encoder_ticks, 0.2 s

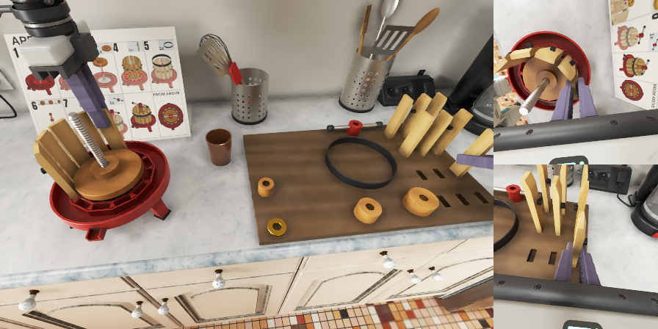R joints 5 45 26 94 62 -68 -22, 549 -532 62, 78 10 -62, 12 -99 -1, 11. L joints 121 41 -118 75 -66 89 125, 543 304 176, 1 0 -100, 99 11 1, 11. Torso joints 385. Base. Head 1 46. Camera 150 1 456, 69 1 -72, 1 -100 0
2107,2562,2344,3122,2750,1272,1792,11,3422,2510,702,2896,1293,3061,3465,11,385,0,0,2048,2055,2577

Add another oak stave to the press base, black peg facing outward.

2110,2566,2345,3124,2752,1267,1797,0,3422,2510,702,2896,1293,3060,3465,0,385,0,0,2048,2054,2575
